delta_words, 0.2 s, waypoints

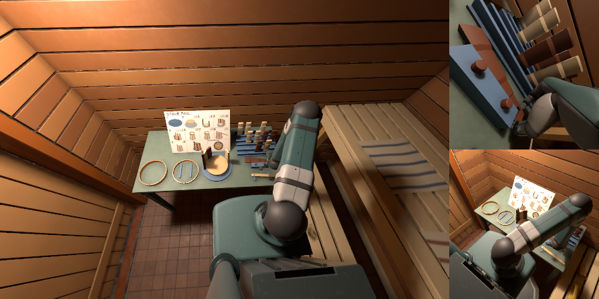R 323 929 493, 33 94 4, -5 -2 100, 19, tips 14 19 124, 16 61 125, 7 44 68. Base. Head -4 58. Camera 1744, 0 85 53, 100 0 0

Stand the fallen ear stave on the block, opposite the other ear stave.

R up 2 tipaway 0 close 15t501505499i501495499m500500500
